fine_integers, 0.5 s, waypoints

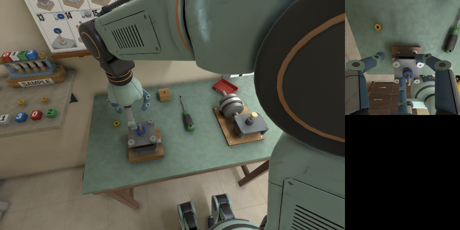R 378 260 155, -1 0 -100, -49 -87 1, 74, tips 0 -50 147, 35 20 147, -39 22 147. Base. Camera 54 196 571, 57 -12 -81, -20 -98 0
37768,25998,15512,30314,-7991,-121,7402,0,-5044,14682,3492,1999,14691,-3852,2200,14705,0,0,0

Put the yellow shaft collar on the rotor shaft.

39604,29997,14010,30560,-7255,-145,5536,0,-2876,14689,2044,1174,14701,-4533,2601,14675,-60,29,-3
